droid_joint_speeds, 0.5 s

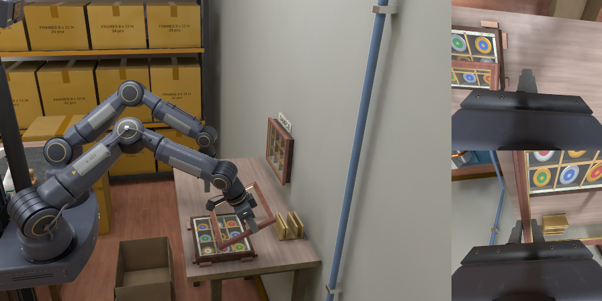R joints -34 73 -75 68 -115 -50 147, 699 -193 131, 45 1 -90, 0 100 1, 20. L joints -11 55 0 69 -23 63 23, 589 111 102, 0 0 -100, 0 100 0, 0. Torso joints 515. Base. Camera 417 -1153 876, 17 89 -43, 98 -18 1

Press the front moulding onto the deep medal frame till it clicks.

[0.15, 0.17, -0.01, -0.24, -0.25, -0.57, 0.24, 1.00, 0.00, 0.00, 0.00, 0.00, 0.00, 0.00, 0.00, 1.00, 0.000, 0.000, 0.000, 0.000]
